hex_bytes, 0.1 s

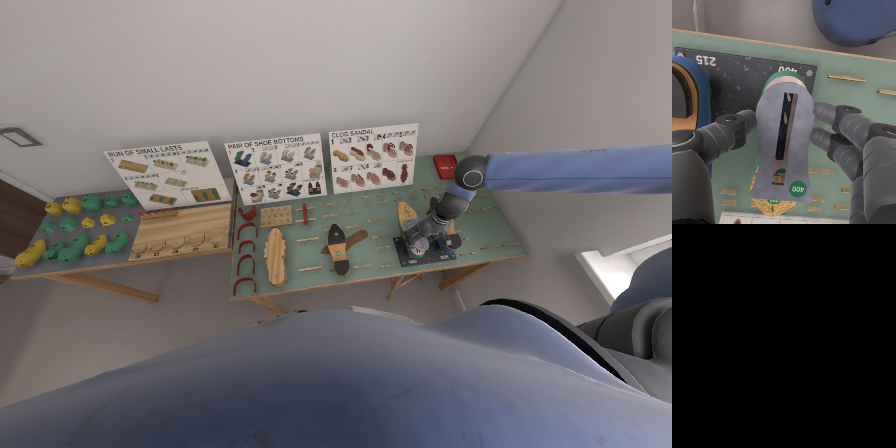R 327 793 369, -2 100 2, -98 -2 -21, 55, tips 0 -39 176, 15 38 178, -15 39 178. Base. Camera 943, 0 87 49, 100 0 0

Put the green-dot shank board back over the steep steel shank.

8048048218017F17FFBCE800800800800800800800800800800800800
